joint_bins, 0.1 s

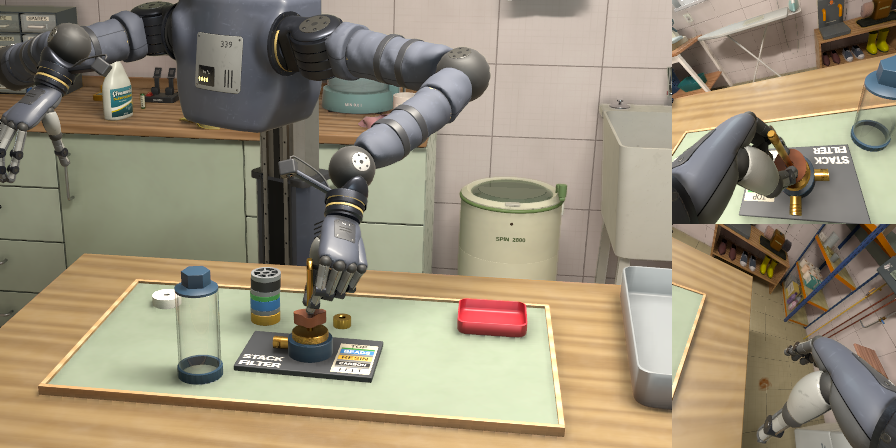R joints 81 15 -72 92 -134 94 -112, 594 8 241, 0 0 -100, 100 0 0, 96, tips 15 -12 123, 21 106 124, 4 106 125, -13 107 122, -28 104 102. L joints 65 87 -86 97 50 -37 87, 528 541 103, 27 -23 -93, -69 -72 -2, 8, tips 16 -30 123, 16 -62 124, 6 -43 67, -10 -41 60, -21 -40 54. Torso joints 749. Base. Camera 1605 1353 693, -77 -55 -33, -58 81 0

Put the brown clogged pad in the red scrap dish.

128 128 128 127 128 128 128 255 128 128 128 128 128 128 128 128 128 128 128 128 128 128 128 128 128 128 127 128 128 128 31 129 132 129 128 123 129 128 128 127 128 128 128 128 128 127 128 128 128 128
